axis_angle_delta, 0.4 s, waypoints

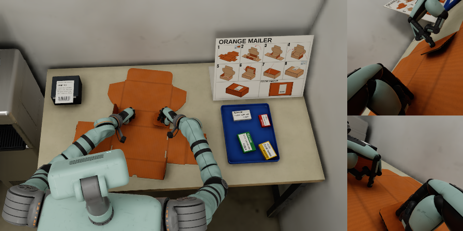R 566 -111 27, 7 52 -85, 86 39 31, 0, tips 17 37 68, 15 38 104, 5 37 63. L 571 6 12, 30 -19 -94, -79 50 -35, 0, tips 17 -37 67, 14 -42 105, 5 -37 63. Base. Camera -238 -185 1572, 47 1 -88, 6 -100 3

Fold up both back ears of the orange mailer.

right position: 0.1 0.1 1.1; rotation: 0.02 -0.01 -1.00 1.6; thumb: 0.1 0.0 0.1; index: -0.1 0.3 0.1; middle: 0.0 0.0 0.0
left position: -0.1 0.0 -0.8; rotation: 0.52 0.85 -0.03 0.7; thumb: 0.1 0.1 0.1; index: 0.2 0.9 -0.4; middle: 0.0 0.0 0.0
